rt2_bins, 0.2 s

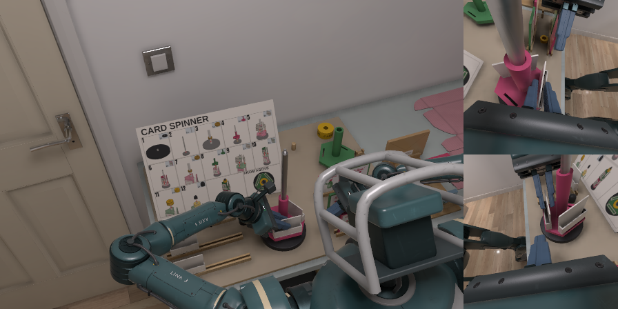R 379 -65 117, 0 79 -61, 100 0 1, 0. L 408 39 110, -2 -71 -70, -100 4 -1, 13. Base. Camera -299 335 1202, 67 -15 -73, -29 -96 -6

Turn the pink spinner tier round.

0 128 128 128 128 128 128 254 128 129 130 128 128 128 225 128 128 128
